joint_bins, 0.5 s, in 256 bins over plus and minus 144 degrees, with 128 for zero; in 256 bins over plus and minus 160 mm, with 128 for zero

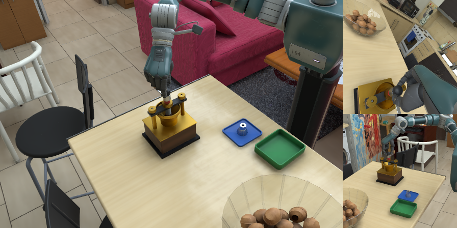R joints 118 58 -109 101 101 -56 6, 568 -184 212, -1 -2 -100, 81 59 -1, 10, tips 17 29 124, 16 64 125, 7 44 63, -10 41 57, -22 41 51. Torso joints 678. Camera 1013 424 796, -45 -59 -67, -76 65 -7

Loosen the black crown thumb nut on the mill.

113 119 146 106 148 103 72 0 128 128 128 128 128 128 128 128 128 128 129 127 128 128 128 128
